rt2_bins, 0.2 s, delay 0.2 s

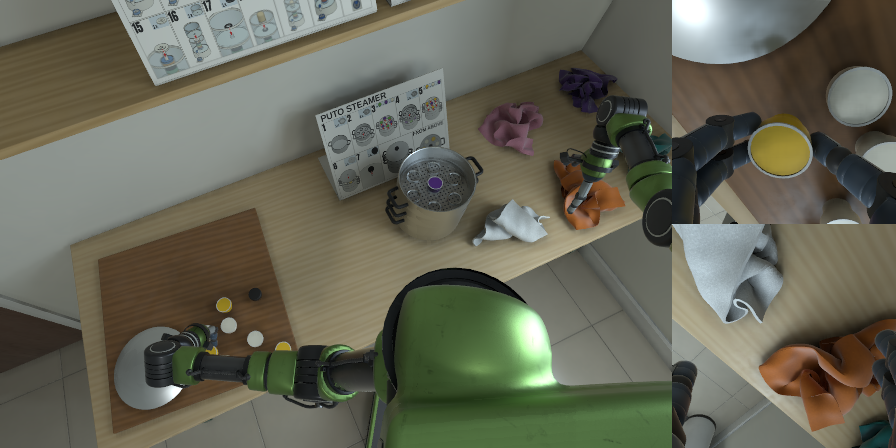R 694 -172 181, 7 0 -100, 100 0 7, 126, tips 0 -75 146, 12 74 147, -12 74 147. L 66 717 56, -8 0 -100, 100 -4 -8, 33, tips 0 25 144, 12 -25 146, -12 -25 146. Base. Camera 13 306 1131, 41 13 -90, 21 -98 -5

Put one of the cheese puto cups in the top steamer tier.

0 128 128 128 128 128 128 0 128 128 128 128 128 128 128 128 128 150 103 144 128 128 125 218 128 129 129 128 128 128 128 127 128 128 128 128
